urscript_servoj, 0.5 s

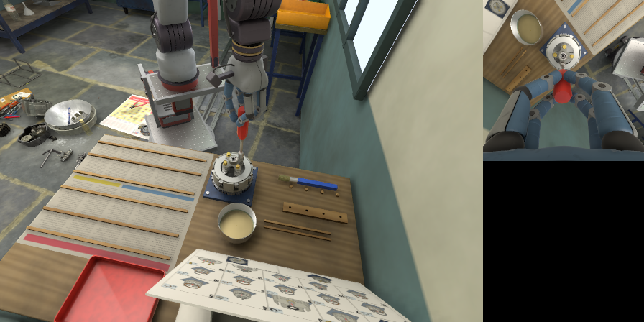R joints -3 21 94 0 65 170, 835 34 265, 1 0 -100, -97 -24 -1, 2, tips 19 -10 146, 18 8 147, -18 9 147, -18 -8 146. Torso joints 391. Camera 1223 -175 626, -56 31 -77, 43 90 5
servoj([-0.0600, 0.3592, 1.6348, 0.0035, 1.1421, 2.9627])
rq_move(251)
set_thumb([0.019, -0.010, 0.146])
set_index([0.018, 0.008, 0.147])
set_middle([-0.018, 0.009, 0.147])
set_ring([-0.018, -0.008, 0.146])
set_torso([0.391])

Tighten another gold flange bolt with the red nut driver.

servoj([-0.0598, 0.3597, 1.6365, 0.0039, 1.1398, 2.9609])
rq_move(219)
set_thumb([0.018, -0.018, 0.146])
set_index([0.018, 0.016, 0.147])
set_middle([-0.018, 0.016, 0.147])
set_ring([-0.018, -0.019, 0.146])
